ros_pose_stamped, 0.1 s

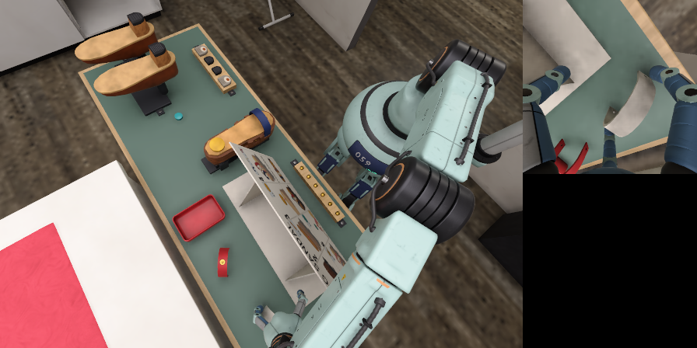R 615 68 42, -26 -2 -96, 96 4 -26, 113, tips 0 -65 147, 56 32 147, -56 32 146. Base. Camera 594 -98 746, -31 -17 -94, -65 75 7
pose: {position: {x: 0.6154, y: 0.0684, z: 0.0416}, orientation: {x: -0.684, y: -0.717, z: 0.097, w: 0.090}}
gripper: {position: 0.1135}
thumb: {thumb_x: 0.0000, thumb_y: -0.0647, thumb_z: 0.1467}
index: {index_x: 0.0560, index_y: 0.0322, index_z: 0.1468}
middle: {middle_x: -0.0565, middle_y: 0.0320, middle_z: 0.1464}
base: {forward: 0.0000, left: 0.0000, turn_left: 0.000}

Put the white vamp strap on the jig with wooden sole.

pose: {position: {x: 0.6151, y: 0.0684, z: 0.0418}, orientation: {x: -0.684, y: -0.717, z: 0.097, w: 0.090}}
gripper: {position: 0.1111}
thumb: {thumb_x: 0.0000, thumb_y: -0.0613, thumb_z: 0.1466}
index: {index_x: 0.0536, index_y: 0.0308, index_z: 0.1468}
middle: {middle_x: -0.0536, middle_y: 0.0305, middle_z: 0.1464}
base: {forward: -0.0001, left: -0.0001, turn_left: 0.000}
